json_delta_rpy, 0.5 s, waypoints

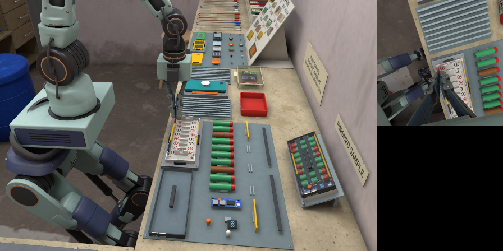R 325 66 867, -1 1 -100, 100 -2 -1, 2. Camera 439 -811 1421, -7 82 -57, 100 8 -1

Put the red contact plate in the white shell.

{"arm": {"position": {"x": -3.2, "y": -0.2, "z": -11.1}, "rotation": {"roll": 0.2, "pitch": -0.1, "yaw": 0.4}, "grip": 0.00}}
